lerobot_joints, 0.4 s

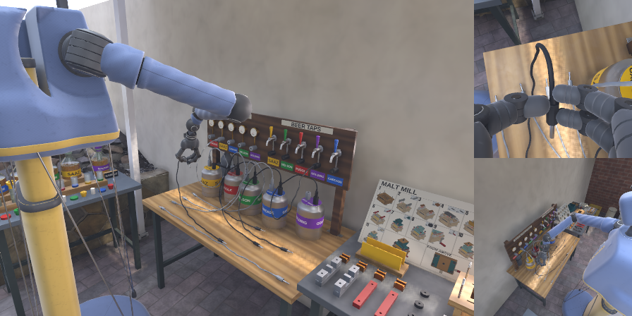R joints 69 21 -96 102 -56 -20 172, 648 153 266, 6 39 -92, 98 -18 -2, 5, tips 0 -15 159, 15 9 161, -15 15 161. Torso joints 938. Base. Camera -210 -1355 845, 61 73 -31, 77 -63 2
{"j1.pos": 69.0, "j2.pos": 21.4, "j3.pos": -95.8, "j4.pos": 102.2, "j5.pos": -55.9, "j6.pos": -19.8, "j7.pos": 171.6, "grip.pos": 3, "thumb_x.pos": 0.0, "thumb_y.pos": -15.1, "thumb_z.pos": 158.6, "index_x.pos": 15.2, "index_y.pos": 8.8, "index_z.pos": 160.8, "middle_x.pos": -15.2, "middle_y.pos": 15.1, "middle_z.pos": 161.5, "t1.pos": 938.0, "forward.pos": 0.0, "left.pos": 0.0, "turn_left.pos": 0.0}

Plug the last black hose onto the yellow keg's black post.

{"j1.pos": 57.4, "j2.pos": 31.4, "j3.pos": -89.1, "j4.pos": 111.3, "j5.pos": -34.0, "j6.pos": -35.6, "j7.pos": 171.6, "grip.pos": 0, "thumb_x.pos": 0.0, "thumb_y.pos": 8.7, "thumb_z.pos": 142.5, "index_x.pos": 15.2, "index_y.pos": -12.3, "index_z.pos": 146.8, "middle_x.pos": -15.2, "middle_y.pos": -6.9, "middle_z.pos": 147.5, "t1.pos": 939.1, "forward.pos": 0.0, "left.pos": -0.1, "turn_left.pos": 0.0}
